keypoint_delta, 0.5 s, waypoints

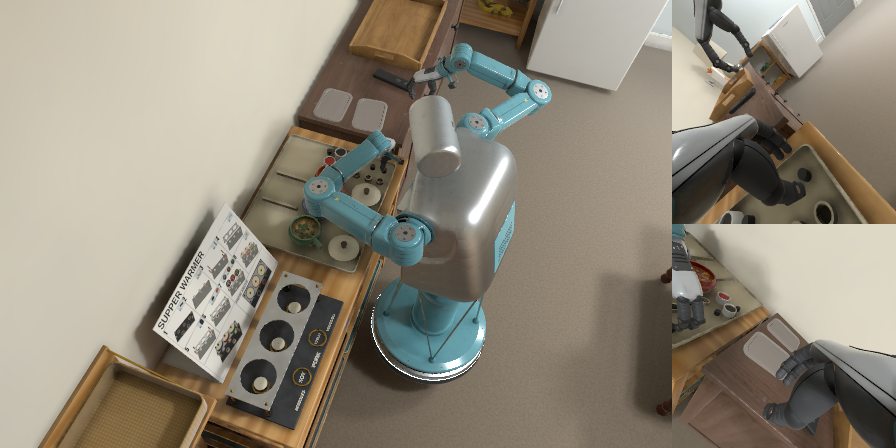R 346 1401 1524, 0 100 0, -94 0 34, 37, tips 15 21 124, 24 73 125, 7 73 125. L 220 1519 1311, 0 100 0, -33 0 -94, 44, tips 15 -17 125, 24 -77 126, 6 -77 125. Base. Camera 1579, 2 82 57, 100 -3 0

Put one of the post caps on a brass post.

R500500500504500498496500501t500500500i500500500m500500500 L500522499506500520494500484t500490500i500513500m500509500 B500500500
